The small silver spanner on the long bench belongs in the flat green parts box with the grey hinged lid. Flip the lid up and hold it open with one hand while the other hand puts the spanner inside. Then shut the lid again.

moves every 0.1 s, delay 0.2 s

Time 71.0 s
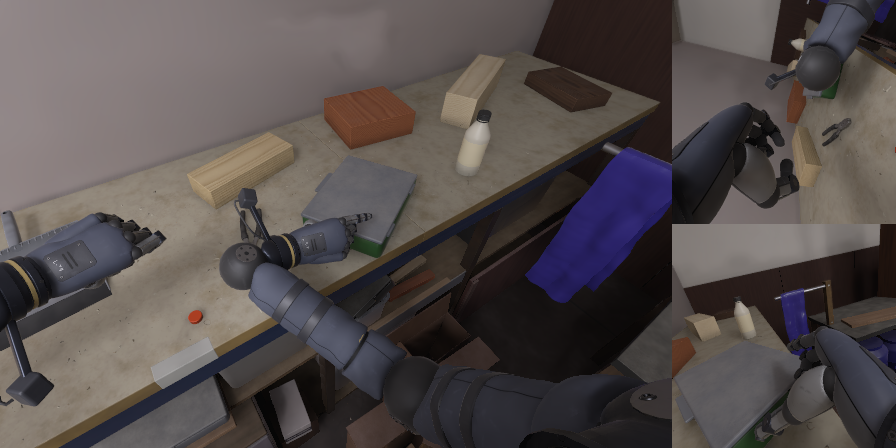C546 R506620366523553581594466496072t515488623i515605624m506543574r491540565l479539560e537629287 L431600329494571570417535457009t518470607i518436608m506456574r490459566l479461560e367551225

R519479490499483496500
R519479490499483497500
R519479491498484497500e534503493
R519479491498484496500e528503489
R518480491499484496500
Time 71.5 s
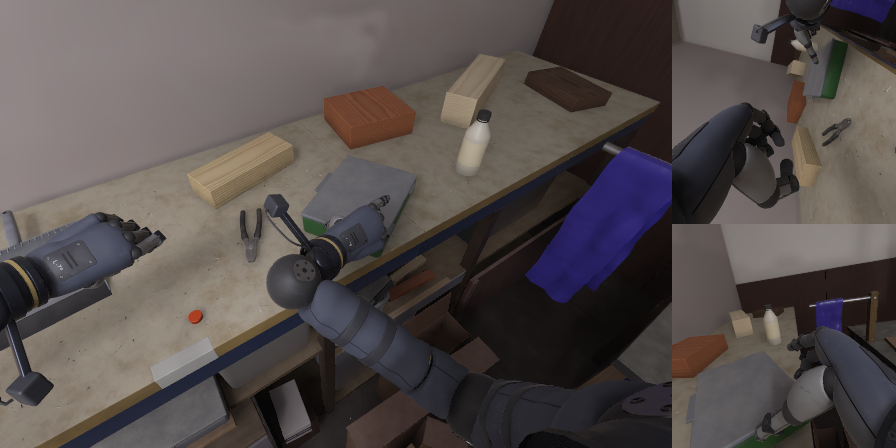C546 R514609361499556583588461527072t515488623i515605624m506543574r491540565l479539560e558632283 L431600329494571570417535457009t518470607i518436608m506456574r490459566l479461560e366551225

R515483492500487497500
R511487495500490498500
R506494498
R502499499500499499500
hold
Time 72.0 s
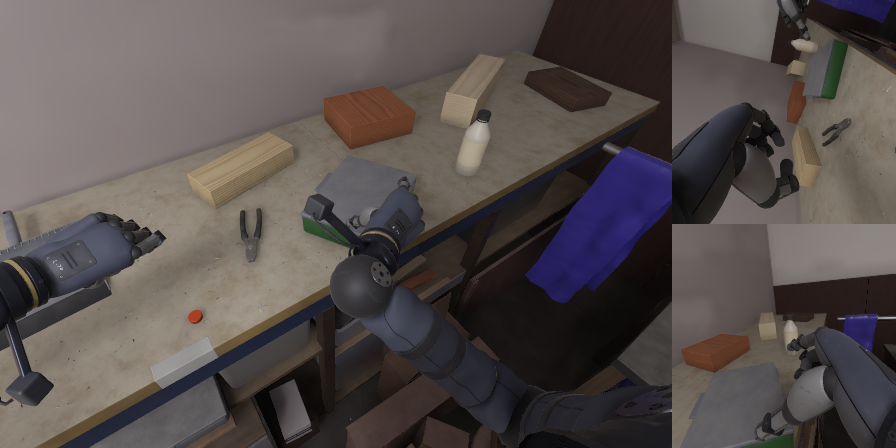C546 R521600357483558580577457548072t515488623i515605624m506543574r491540565l479539560e570631280 L431600329494571570417535457009t518470607i518436608m506456574r490459566l479461560e366551225

hold
Lt499504500i499496500
Lt498511501i498488500
Lt497516506i497481508
Lt498517513i498476517
